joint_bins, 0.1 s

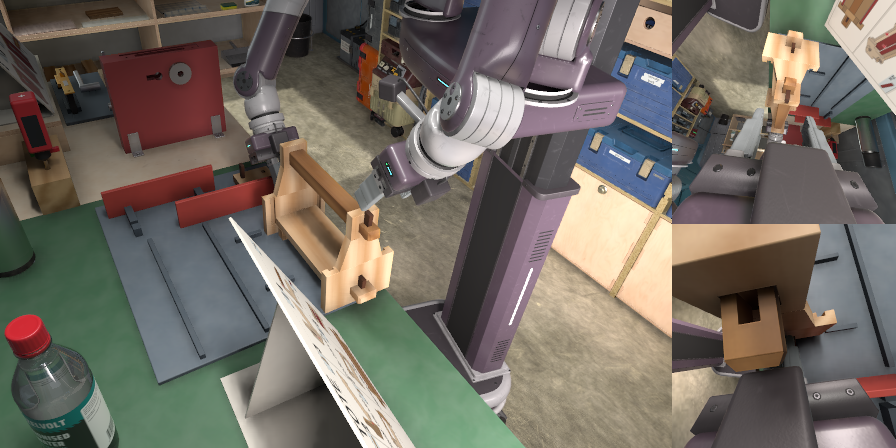R joints -10 42 68 44 59 46 -143, 416 13 65, -13 60 -79, 97 23 1, 6. L joints 42 16 36 100 39 54 29, 344 295 252, 14 -57 -81, 98 22 1, 56. Torso joints 872. Camera 594 811 656, -26 -73 -63, -95 30 4

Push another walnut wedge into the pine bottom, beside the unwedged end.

129 125 129 129 128 130 127 0 128 128 128 128 128 128 128 152 128
